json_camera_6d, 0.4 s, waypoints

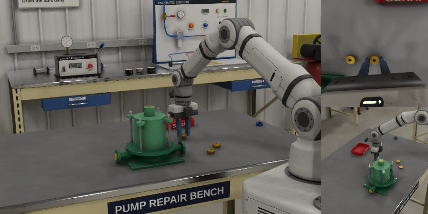R 92 105 1814, 3 97 23, 86 -14 50, 28. Camera 544, -2 -97 -23
{"arm": {"position": [0.092, 0.105, 1.814], "rotation": [-0.515, -0.185, 0.837, 0.857, -0.142, 0.496], "gripper": 0.028}}

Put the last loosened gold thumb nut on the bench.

{"arm": {"position": [0.092, 0.111, 1.816], "rotation": [-0.518, -0.185, 0.835, 0.855, -0.142, 0.499], "gripper": 0.046}}
